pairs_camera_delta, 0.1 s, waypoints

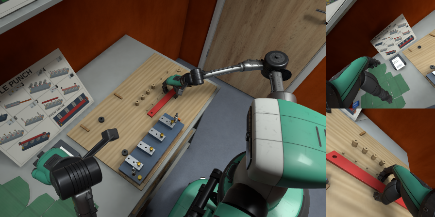R 39 -77 1197, -9 55 83, -79 -55 28, 41, tips 15 19 124, 23 74 125, 7 75 126, -10 40 66, -21 40 59. L -238 160 584, -8 55 83, 83 50 -25, 96, tips 15 12 123, 21 -106 124, 4 -106 125, -13 -107 122, -28 -104 102. Base. Camera 1813, 8 -55 -83

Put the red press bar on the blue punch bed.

R: position x=+0 y=+0 z=+0 rotation rx=+0.3 ry=-0.5 rz=+0.5 grip=-2 thumb thumb_x=+1 thumb_y=+2 thumb_z=+0 index index_x=+0 index_y=-2 index_z=+0 middle middle_x=+0 middle_y=-2 middle_z=+0 ring ring_x=+0 ring_y=+0 ring_z=-1 little little_x=+0 little_y=+1 little_z=-1 | L: position x=+0 y=+0 z=+0 rotation rx=-0.1 ry=+0.0 rz=-0.1 | base forward=+1 left=+1 turn_left=+0.1
